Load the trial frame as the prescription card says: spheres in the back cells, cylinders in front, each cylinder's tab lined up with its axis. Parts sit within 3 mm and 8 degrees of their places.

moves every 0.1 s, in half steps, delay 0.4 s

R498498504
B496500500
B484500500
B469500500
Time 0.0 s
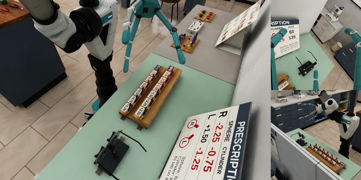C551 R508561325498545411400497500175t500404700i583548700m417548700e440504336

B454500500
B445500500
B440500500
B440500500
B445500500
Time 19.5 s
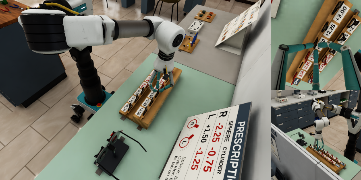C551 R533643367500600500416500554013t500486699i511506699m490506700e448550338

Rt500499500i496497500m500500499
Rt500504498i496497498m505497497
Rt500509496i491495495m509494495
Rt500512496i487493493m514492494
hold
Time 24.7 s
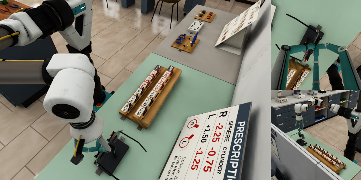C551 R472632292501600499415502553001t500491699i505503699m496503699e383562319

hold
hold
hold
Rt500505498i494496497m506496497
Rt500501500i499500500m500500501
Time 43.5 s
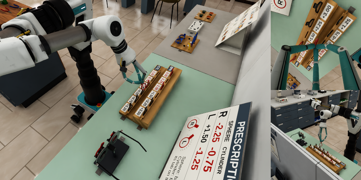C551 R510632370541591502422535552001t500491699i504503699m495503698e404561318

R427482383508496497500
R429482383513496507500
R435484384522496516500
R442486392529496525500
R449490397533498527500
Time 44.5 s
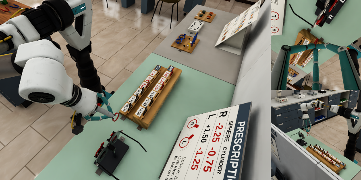C551 R479626319535590527417516554001t500491699i505503699m495503698e365576321

hold
hold
Ri494489496m506491497
hold
hold
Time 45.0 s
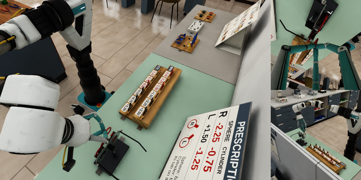C551 R474631306527588538416502555001t500491699i505503699m494503698e372573319

hold
Ri488493495m511494495
R502498500
R506500499
R510502497
R512504497
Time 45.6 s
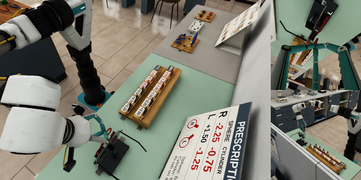C551 R474631306527589538416502555001t500491699i505502699m494503699e372573319

R510504497
R508506499
R506508499
R502510500
R500510502500500500500
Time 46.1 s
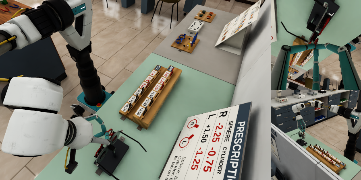C551 R476632305527588538416502555001t500491699i504504699m495504699e373573318

R500510502
R500510504i489491494m510492494
R500512504
R498512504
R498510502
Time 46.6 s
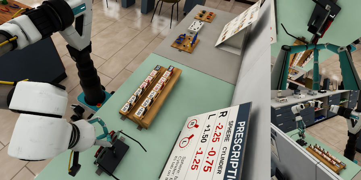C551 R477634304527589538416502555001t500491699i504504699m495504699e375573318

R498506502
hold
hold
Rt500508497i492493496m508494497
Rt500503499i497498499m503498499
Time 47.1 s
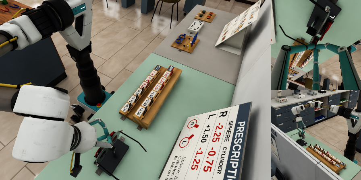C551 R477637304527588538416502555001t500491699i504503698m495503698e375574318

Rt500499500i501500500m499500500
Rt500499500i501501500m499501500
Rt500498500i502501500m498501500
Rt500498500i502501500m498501500
Rt500494500i507503500m495503500
Rt500492500i508503500m494503500
Rt500491501i507503501m495503501
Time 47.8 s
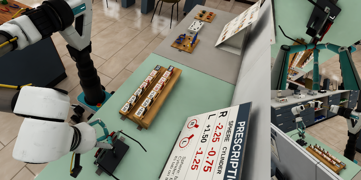C551 R477638304527588538416502555005t500489699i505505699m493504698e375574318

Rt500492502m497501501
R500494502t500492502m498501501
R498480498t500491502
R492464497498500500500t500491502
R478446504488500501500t500492502
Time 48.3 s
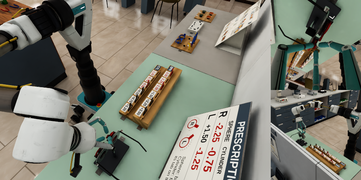C551 R477638304527588538416502555018t500486698i514508699m487508699e375574318

R465436516474502505500t500501500
R457442527464504506500t500505499
R455454533458504507500t500506499
R460468537456504507500
R462474538454504507500
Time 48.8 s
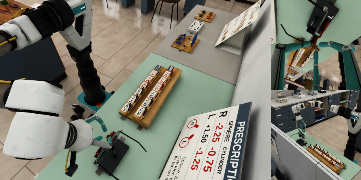C551 R475632303527590535416504555025t500476700i514509699m486509699e373574318

R462478538455504509500
R460478539454504507500
R456478541456506507500
R452476543458506507500
R452476543466504506500
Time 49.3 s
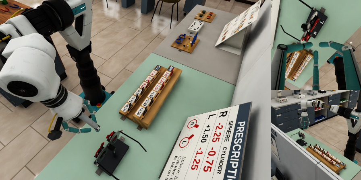C551 R466624308523597505418517554021t500482699i514509699m485509699e363576321

R458478537476502505500
R471486525
hold
hold
hold
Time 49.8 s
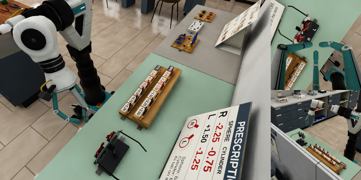C551 R456620314518595474419529550021t500482699i514509699m485509699e357578323

hold
hold
hold
hold
hold
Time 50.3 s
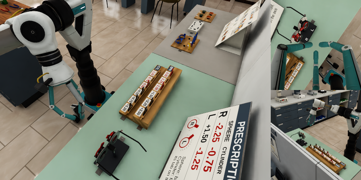C551 R453619316517594471418530549021t500482699i514509699m485509699e355579324

hold
hold
hold
hold
hold
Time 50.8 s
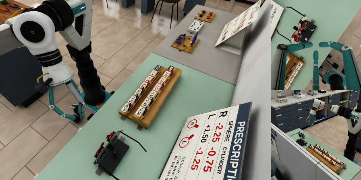C551 R453619316517594472418530549021t500482699i514509699m485509699e355579324

hold
hold
hold
hold
hold
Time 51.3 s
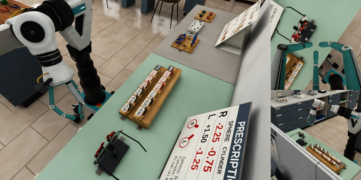C551 R453619316517594472418530549021t500482699i514509699m485509699e355579324

done
